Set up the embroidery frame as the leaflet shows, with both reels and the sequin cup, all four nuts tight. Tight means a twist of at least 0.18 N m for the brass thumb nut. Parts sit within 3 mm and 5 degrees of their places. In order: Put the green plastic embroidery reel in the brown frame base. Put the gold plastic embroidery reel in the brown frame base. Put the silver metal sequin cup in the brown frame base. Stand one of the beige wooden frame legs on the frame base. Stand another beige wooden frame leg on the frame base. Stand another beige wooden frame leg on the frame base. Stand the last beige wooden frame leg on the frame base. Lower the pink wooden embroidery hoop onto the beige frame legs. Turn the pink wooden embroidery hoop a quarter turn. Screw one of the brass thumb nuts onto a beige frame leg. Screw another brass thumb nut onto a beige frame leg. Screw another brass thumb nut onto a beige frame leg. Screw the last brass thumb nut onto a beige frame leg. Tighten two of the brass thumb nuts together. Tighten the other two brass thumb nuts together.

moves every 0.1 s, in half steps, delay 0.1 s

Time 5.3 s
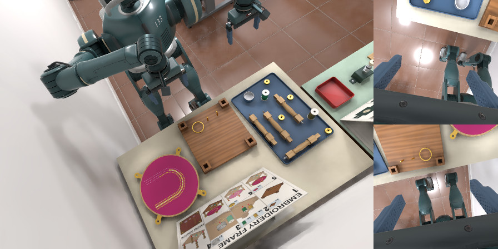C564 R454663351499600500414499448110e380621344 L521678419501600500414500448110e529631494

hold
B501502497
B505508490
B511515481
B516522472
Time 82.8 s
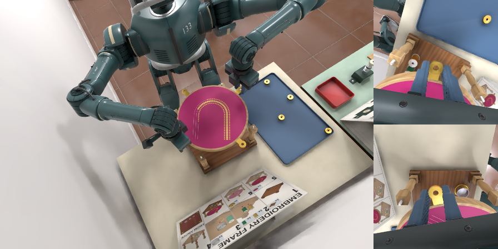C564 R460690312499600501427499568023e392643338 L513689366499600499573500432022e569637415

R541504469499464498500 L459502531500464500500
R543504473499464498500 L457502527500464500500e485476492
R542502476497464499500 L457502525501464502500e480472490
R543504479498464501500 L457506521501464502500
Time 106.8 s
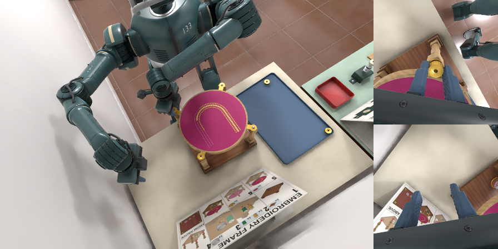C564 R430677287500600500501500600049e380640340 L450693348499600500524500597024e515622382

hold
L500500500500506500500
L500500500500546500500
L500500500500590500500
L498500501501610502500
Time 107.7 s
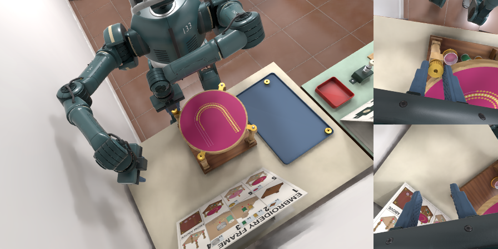C564 R430677287500600500501500600049e380640340 L450693349499600500597501526024e519632377

L499498498501612502500
L497498499499612503500
L498498501499612503500
L498498501498612501500
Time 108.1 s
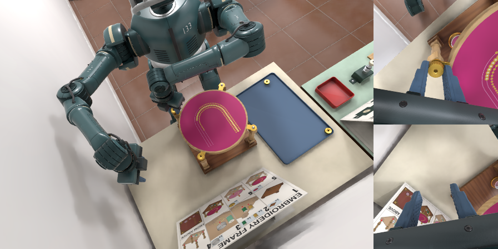C564 R430677287500600501501500600049e380640340 L450693348499600500584501445024e520638374

L498498501498612501500e503520492
L498498501500612500500
L500498500500614500500
L499498498500614500500
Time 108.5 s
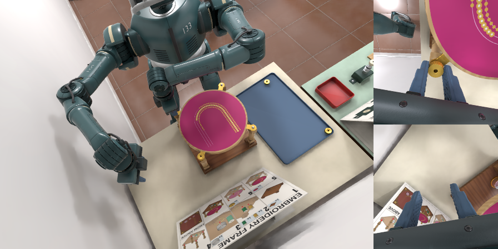C564 R430677287500600500501500600049e380640340 L450693348499600500515500401024e521643372

L499498498500612500500
L497500499498612501500
L498500501498612501500
L498500501498612501500
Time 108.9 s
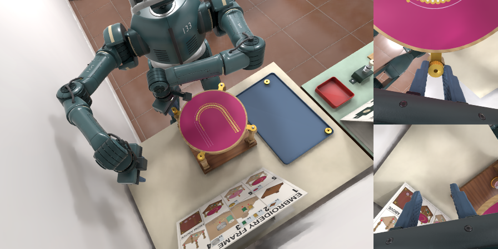C564 R430677287500600500501500600049e380640340 L450693348499600501436500423024e521648371

L498498501498612501500e501512497
L497498499498612501500
L499498498498614501500
L500498500498614501500
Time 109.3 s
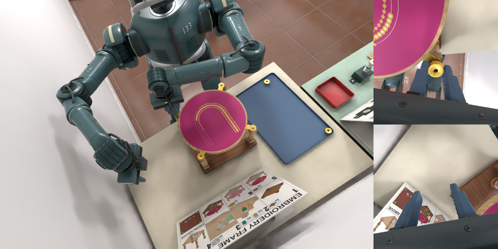C564 R430677287500600501501499600049e380640340 L450694348499600501400499497024e520651370

L498500501498612501500
L498498501498612501500
L498498501500604500500
L500498500500564500500
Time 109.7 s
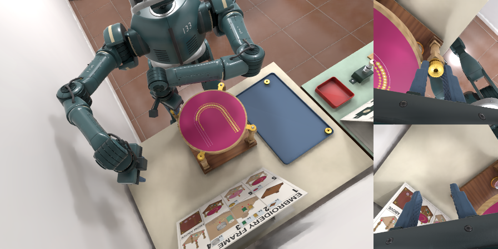C564 R430677287500600501501499600049e380640340 L450694348499600500431499572024e520654369

L500500500500524500500
hold
hold
L500500500500500500513
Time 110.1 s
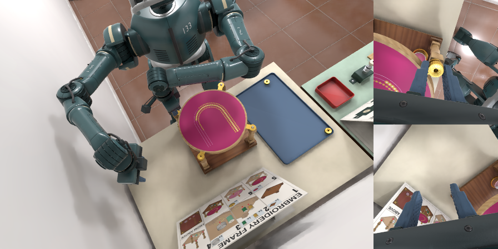C564 R430677287500600500501500600049e380640340 L450694348499600500446499584024e520655369

hold
hold
hold
L501494502
